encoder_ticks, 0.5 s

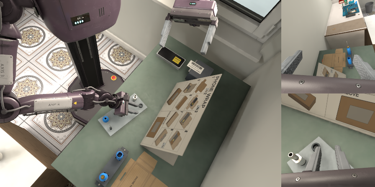R joints 45 35 -103 100 3 -25 -125, 401 65 49, 41 64 -65, 84 -54 0, 29. L joints 46 74 -2 136 -64 13 -99, 441 142 567, 58 -69 -42, -81 -43 -41, 110. Torso joints 802. Base. Camera 635 -167 974, -29 30 -91, 53 84 10
2560,2442,879,3183,2080,1769,621,29,2568,2886,2027,3597,1322,2196,919,110,802,0,0,2048

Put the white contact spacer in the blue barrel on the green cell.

2530,2481,873,3257,2147,1683,613,29,2569,2886,2029,3598,1321,2197,921,110,802,0,0,2048
